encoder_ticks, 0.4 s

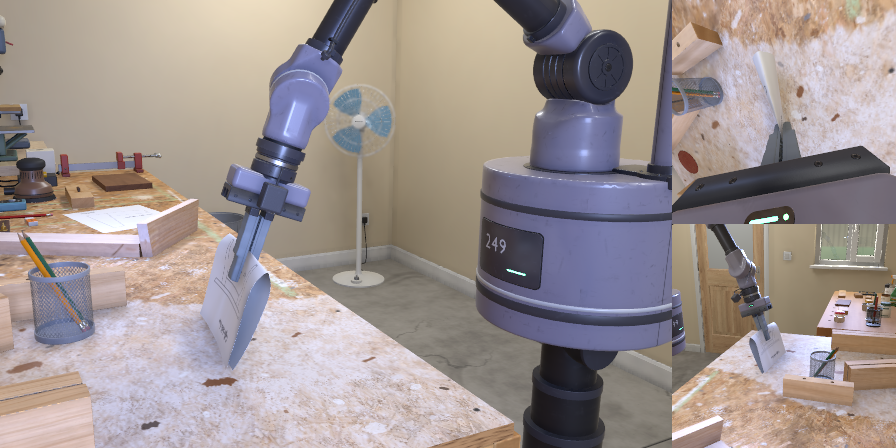R joints 6 47 101 -3 14 86, 592 -59 97, 34 -4 -94, -93 10 -34, 2. Torso joints 261. Camera 863 793 368, -43 -87 -22, -90 44 0
2117,2583,3194,2010,2209,3027,2,261

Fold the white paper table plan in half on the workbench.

2119,2606,3381,2118,1740,3157,0,261
